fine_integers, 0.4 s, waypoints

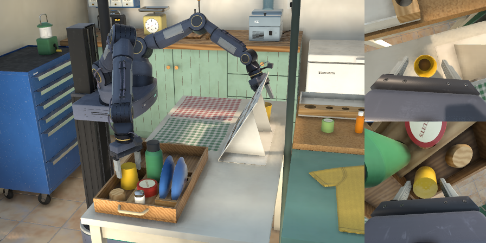R 318 -630 72, 3 -1 -100, -50 -87 0, 76. L 737 120 108, 44 -17 -88, -35 -94 0, 88. Base. Camera 929 -1923 844, -27 88 -38, 96 28 -4
31849,-62982,7238,30305,-8113,430,7634,73675,11976,10839,29178,-5179,7319,8809,0,0,0

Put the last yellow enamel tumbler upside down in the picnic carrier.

31831,-62937,11358,30300,-8114,441,7634,73006,11934,6429,29234,-5061,7292,8809,-1,13,-1
